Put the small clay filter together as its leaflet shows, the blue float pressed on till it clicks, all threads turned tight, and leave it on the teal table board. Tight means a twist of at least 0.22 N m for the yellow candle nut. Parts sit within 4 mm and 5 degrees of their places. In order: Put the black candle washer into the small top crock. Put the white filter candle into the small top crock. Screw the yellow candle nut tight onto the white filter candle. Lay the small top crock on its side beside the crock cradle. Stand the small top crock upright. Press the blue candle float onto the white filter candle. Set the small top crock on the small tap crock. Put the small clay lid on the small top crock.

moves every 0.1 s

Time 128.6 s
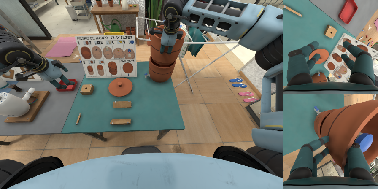C557 R532574373509591541520458589002t519490630i519508630m481508630r481490630e584528298 L406584330486591540450458576058t519537631i519462631m481463631r481537631e372543243

R498499494
R498502494
R499503495505500499500
R500503496
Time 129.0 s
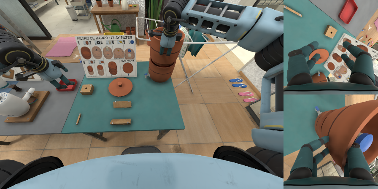C557 R531576372509591541520458589002t519490630i519508630m481508630r481490630e584529298 L406584330486591540450458576058t519537631i519462631m481463631r481537631e372543243

R500503496
hold
hold
hold
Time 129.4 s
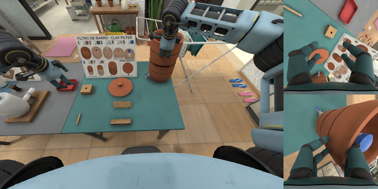C557 R531579372508591540520459589002t519490630i519508630m481508630r481490630e585530298 L406584330486591540450458576058t519537631i519462631m481463631r481537631e372543243

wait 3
R500492497
hold
hold
R500494497
R500497498
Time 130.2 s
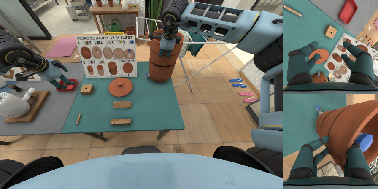C557 R531579372508591541520459589002t519490630i519508630m481508630r481490630e585530298 L406584330486591540450458576058t519537631i519462631m481463631r481537631e372543243

R500500498
R500501498e498500502
R500501497e498500502
R500500497e498500502
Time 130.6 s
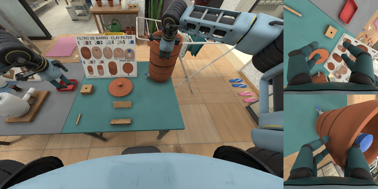C557 R531581372508591540520459589002t519490630i519508630m481508630r481490630e584531298 L406584330486591540450458576058t519537631i519462631m481463631r481537631e372543243

R500499496e499499501
R500499496e499499501
R500498497e498500502
R500497497e498500502
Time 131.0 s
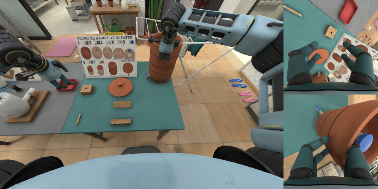C557 R531583372509591540520459589002t519490630i519508630m481508630r481490630e585531299 L406584330486590540450458576058t519537631i519462631m481463631r481537631e372543243

R500496497e499499501
Re498500501
hold
hold
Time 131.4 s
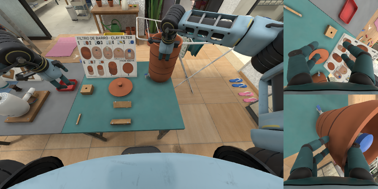C557 R531584372509591541520458589002t519490630i519508630m481508630r481490630e585531299 L406584330486590540450458576058t519537631i519462631m481463631r481537631e372543243

R501498498500500500500t500521489i500471481m500471481r500530481
Rt500507497i500489495m500489495r500511495
Rt500499500i500501500m500501500r500499500
Rt500497500i500503500m500503500r500497500
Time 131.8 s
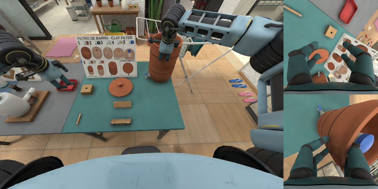C557 R531584373508592539520460590005t519489630i519510631m481510631r481489631e584532300 L406584330486590540450458576058t519537631i519462631m481463631r481537631e372543244

Rt500495500i500505500m500505500r500495500
Rt500487501i500515500m500515500r500487500
Rt499486501i500517500m500517500r500487500
Rt499491501i500514500m500513500r500491501
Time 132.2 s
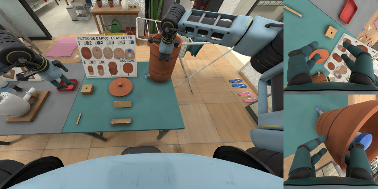C557 R531583373509591541520458589027t519477631i519521631m481521631r481479631e585531300 L406584330486590540450458576058t519537631i519462631m481463631r481537631e372543244

Rt500498500i500505500m500505500r500496500
Ri500499500m500499500
Rt500501500i500498500m500498500
hold
R500499499
R500498499
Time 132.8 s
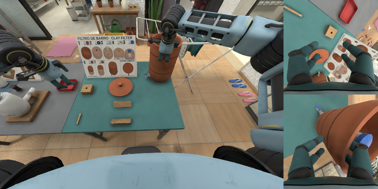C557 R531583373509591541520458589034t518475631i519525631m481525631r481475631e585532300 L406584330486590540450458576058t519537631i519462631m481463631r481537631e372543244

R501496499
R501488499
R501477499
R501464499
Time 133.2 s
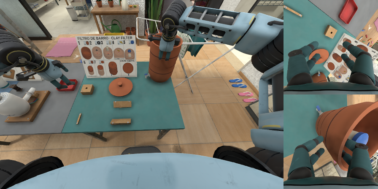C557 R531580373509591541520458589034t518475631i519525631m481525631r481475631e584531300 L406584330486590540450458576058t519537631i519462631m481463631r481537631e372543244

R501455499
R501452499
R501454498
R501467498
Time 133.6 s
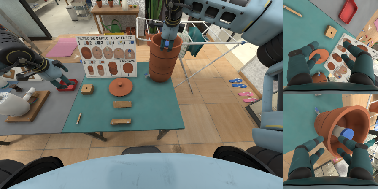C557 R531565373508591541520458589034t518475631i519525631m481525631r481475631e583526299 L406584330486590540450458576058t519537631i519462631m481463631r481537631e372543244

hold
R501492499
hold
hold
hold
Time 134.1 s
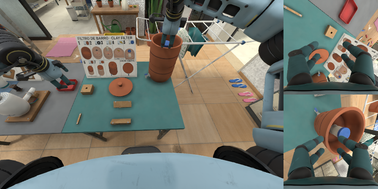C557 R531562373509591541520458589034t518475631i519525631m481525631r481475631e582524298 L406584330486590540450458576058t519537631i519462631m481463631r481537631e372543244

hold
hold
R501500499
R502501499
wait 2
R501500499
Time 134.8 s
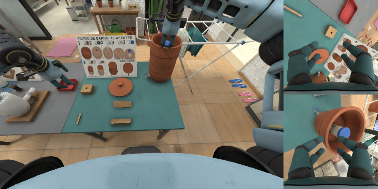C557 R531563373509591541520458589034t518475631i519525631m481525631r481475631e582524298 L406584330486590540450458576058t519537631i519462631m481463631r481537631e372543244

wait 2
R490494497501501502500t500496500i500504500m500504500r500496500
R478490495502503505500
R458493491502506510500
R441500488503509513500e473497507
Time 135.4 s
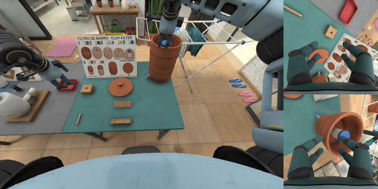C557 R526561372506591542524458588041t518472631i519529631m481528631r481471631e579523299 L406584330486590540450458576058t519537631i519462631m481463631r481537631e372543244

R428508486503511516500e467500509
R422512485503511518500e463502510
R419514484502511519500
R419515483501511520500
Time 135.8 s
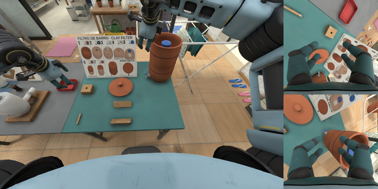C557 R503564368496590544541461583042t518471631i519529631m481529631r481471631e569523302 L406584330486590540450458576058t519537631i519462631m481463631r481537631e372543245

R420518483501511520500
R423524484501511520500
R431538486500511520500
R442552488500511520500
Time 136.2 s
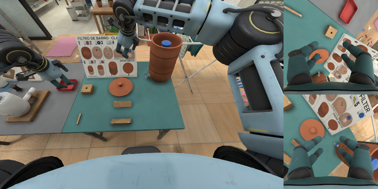C557 R478571364484587546558471576042t518471631i519529631m481529631r481471631e556527304 L406584330486590540450458576058t519537631i519462631m481463631r481537631e372543245

R458567491499511520500
R470575493499510520500
R479579494498510520500
R483576494498509519500
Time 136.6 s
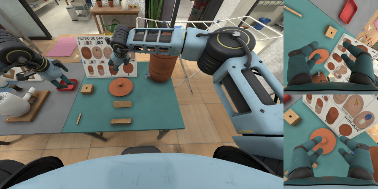C557 R466592362472583548571485568042t518471631i519529631m481529631r481471631e552538307 L407584330486590540450458576058t519537631i519462631m481463631r481537631e373543245

R486568494498508517500
R489557494498506514500
R494539496498504509500
hold
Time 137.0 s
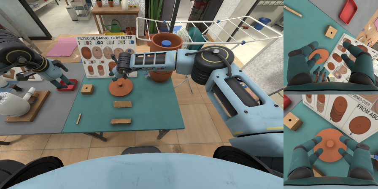C557 R461611361463579548578498563042t518471631i519529631m481529631r481471631e552549308 L407584330486590540450458576058t519537631i519462631m481463631r481537631e372543244

hold
R501502498
hold
hold
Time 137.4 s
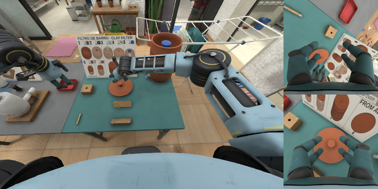C557 R461613361462579548578500562042t518471631i519529631m481529631r481471631e552551308 L407584330486590540450458576058t519537631i519462631m481463631r481537631e372543245

R499511502
R498523505
R496533507
R496536509501500501500
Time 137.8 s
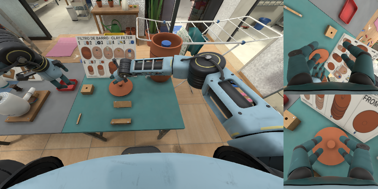C557 R460619362462579548578500562042t518471631i519529631m481529631r481471631e549554307 L406584330486590540450458576058t519537631i519462631m481463631r481537631e372543245

R494537509
R494536509
R494531509
R495525508
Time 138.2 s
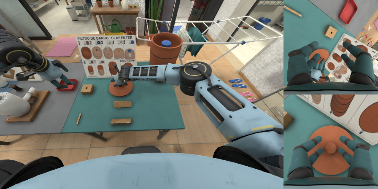C557 R458630365461579548578500562042t518471631i519529631m481529631r481471631e544562305 L407584330486590540450458576058t519537631i519462631m481463631r481537631e372543245

R497516505
hold
hold
hold
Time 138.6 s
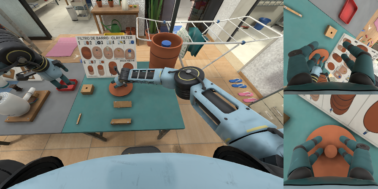C557 R457634367461578548578500562042t518471631i519529631m481529631r481471631e541564304 L407584330486590540450458576058t519537631i519462631m481463631r481537631e373543245

hold
Rt500506500i500494500m500494500r500506500
Rt500512500i500488500m500488500r500512500
Rt500506500i500494500m500494500r500506500
R501499499t500508498i500487497m500487497r500512497
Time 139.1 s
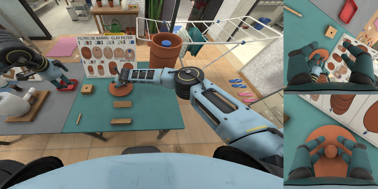C557 R457634367461578548578500562025t518480631i519521631m481521631r481479631e541565304 L407584330486590540450458576058t519537631i519462631m481463631r481537631e373543245

Rt500503500i500496500m500496500r500504500
Rt500508498i500488497m500489497r500511497
R501499499t500515494i500479491m500476490r500524490
Rt500518491i500473485m500469484r500530484
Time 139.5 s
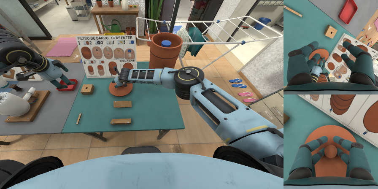C557 R457634367461578549578500562006t518488629i519510628m481518631r481482631e541565304 L407584330486590540450458576058t519537631i519462631m481463631r481537631e372543245

Rt500495502i500507502m500499500r500501500
Ri500513506r500501501
Rt500490504i500513506m500499501
Rt500496502
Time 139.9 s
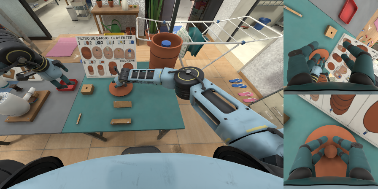C557 R457634367461578549578500562014t518484630i519514630m481519631r481481631e541565304 L407584330486590540450458576058t519537631i519462631m481463631r481537631e372543245

Rm500497500r500503500
Rr500504499
Rm500496499
R501499499r500505499
R501496499
R501491499m500495499r500505499
R502479499r500506499
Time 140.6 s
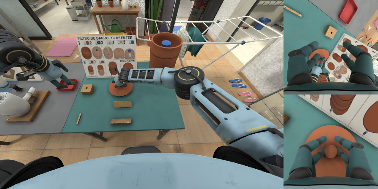C557 R457634367461579548578500562018t518483631i519517631m481519632r481481632e541564304 L407584330486590540450458576058t519537631i519462631m481463631r481537631e373543245

R503464500m500494498
R507446501r500506498
R512433503r500507498e520462508
R519425506499503500500m500493497r500507497
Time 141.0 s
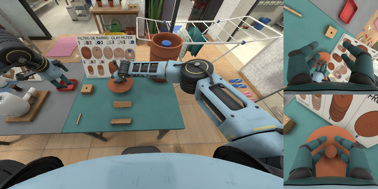C557 R458621368461578549578500562018t518483631i519517631m481519632r481481632e546557306 L407584330486590540450458576058t519537631i519462631m481463631r481537631e373543244

R525423508498506499500
R530422510497510499500r500508497
R532422511496511499500m500492497
R533422511496512499500r500508497
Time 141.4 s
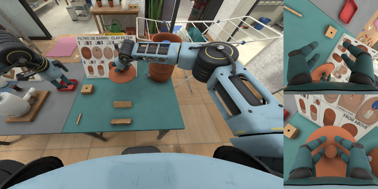C557 R466598371466580550583501556018t518483631i519517631m481519631r481481632e553544307 L407584330486590540450458576058t519537631i519462631m481463631r481537631e372543244

R533422511497512498500
R533422511497512498500m500491497
R534423512497512498500r500509497
R539426513497513499500
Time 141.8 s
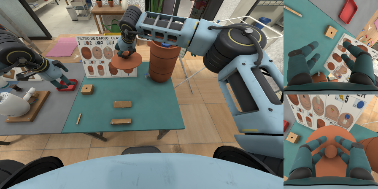C557 R476575375474582551590501544018t518483631i519517631m481519631r481482632e556534306 L406584330486590540450458576058t519537631i519462631m481463631r481537631e372543244

R545432516498513499500m500490497
R555442519498513499500r500509496
R563453523498513499500r500510496
R570467525498513499500m500489496
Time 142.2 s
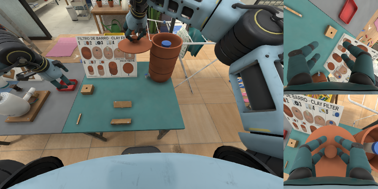C557 R491557381481583552595501532018t518483631i519517631m481519631r481482631e560526304 L407584330486590540450458576058t519537631i519462631m481463631r481537631e372543244

R574479527499513499500
R576489528499513498500
R576495528499512498500r500511496
R572500526499509499500m500489496
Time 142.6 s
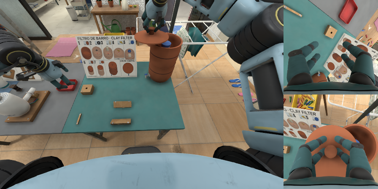C557 R514552390489584553598501519018t518483631i519517631m481518631r481482631e567526303 L406584330486590540450458576058t519537631i519462631m481463631r481537631e372543244

R566504523500506499500m500488496
R555507518
R543508514r500512496
R527506508500501500500
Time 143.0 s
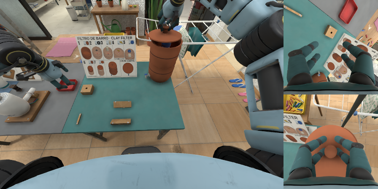C557 R532555397492584553599500514018t518483631i519517631m481518631r481482631e572528302 L406584330486590540450458576058t519537631i519462631m481463631r481537631e372543244

R515502503m500487496
hold
Rr500513496
hold
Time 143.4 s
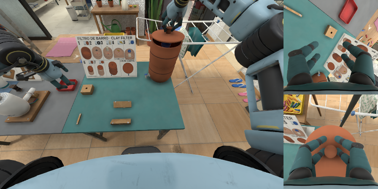C557 R536556399492584553599500513018t518483631i519517631m481518631r481482631e573529302 L406584330486590540450458576058t519537631i519462631m481463631r481537631e372543244

Rm500487495
Rr500514495
R501499497m500486495
R501501497
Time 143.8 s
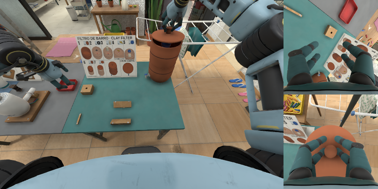C557 R536556399493584553599500513018t518483631i519517631m481518631r481482631e573529302 L406584330486590540450458576058t519537631i519462631m481463631r481537631e372543244

R501503496
R501505496r500515495
R501506497
R501507497
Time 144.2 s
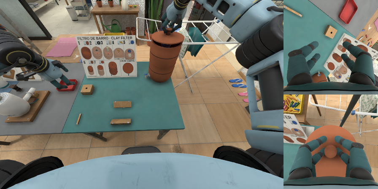C557 R536557398493584553599500513018t518483631i519517631m481518631r481482631e575530302 L406584330486590540450458576058t519537631i519462631m481463631r481537631e372543244

R501507498m500485494r500515494
R501506497
R501505497
R501504497r500516494
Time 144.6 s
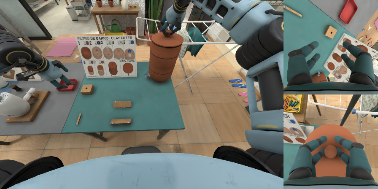C557 R536560398493584553599500513018t518483631i519517631m481518631r481482631e576531302 L406584330486590540450458576058t519537631i519462631m481463631r481537631e372543244

R501504498
Rm500484494
hold
hold
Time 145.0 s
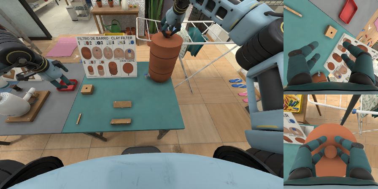C557 R536561399493584553599500513018t518483631i519517631m481518631r481482631e576531303 L406584330486590540450458576058t519537631i519462631m481463631r481537631e372543244

hold
Rt500499500i500501500
Rt500487500i500513500m500497496r500503496
Rt500484500i500516500m500503497r500497497
Rm500506497r500495497
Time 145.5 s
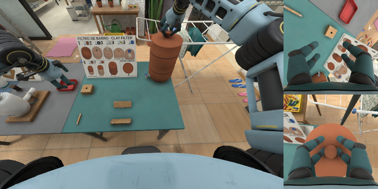C557 R536561399493584553599500513035t518474632i519525632m481519630r481481630e576531303 L406585330486590540450458576058t519537631i519462631m481463631r481537631e372543244

Rm500508498r500493498
Rm500509500r500491500
Rm500509502r500490502
Rm500507503r500492503
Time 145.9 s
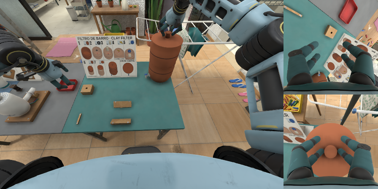C557 R536561398493584553599500513049t518467631i519533631m481528629r481472629e576531303 L406584330486590540450458576058t519537631i519462631m481463631r481537631e372543244

Rm500505502
R501494495
R502484489
R503471478
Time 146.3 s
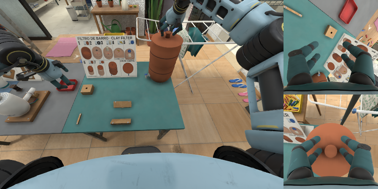C557 R536560398493585553599500513050t518467631i519533631m481532631r481467631e576531302 L406584330486590540450458576058t519537631i519462631m481463631r481537631e372543244

R506460466
R507457453
R509458442e536479475
R509465440
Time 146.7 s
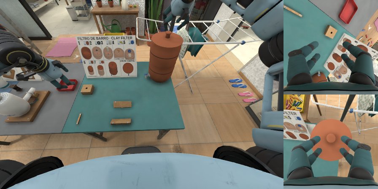C557 R538548386493584554599500513050t518467631i519533631m481533631r481467631e585525297 L406584330486590540450458576058t519537631i519462631m481463631r481537631e372543244

R509471444
R507480457
hold
hold
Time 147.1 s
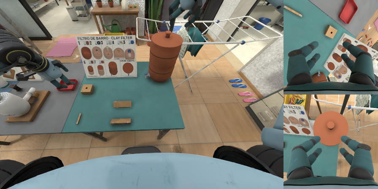C557 R540540372493584554599500513050t518467631i519533631m481533631r481467631e594522291 L406584330486590540450458576058t519537631i519462631m481463631r481537631e372543245

R501499495
hold
hold
R501499498
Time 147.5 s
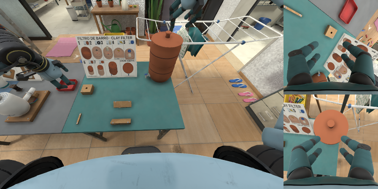C557 R540540370493584553599500513050t518467631i519533631m481533631r481467631e594521290 L406584330486590540450458576058t519537631i519462631m481463631r481537631e372543244

hold
hold
hold
hold
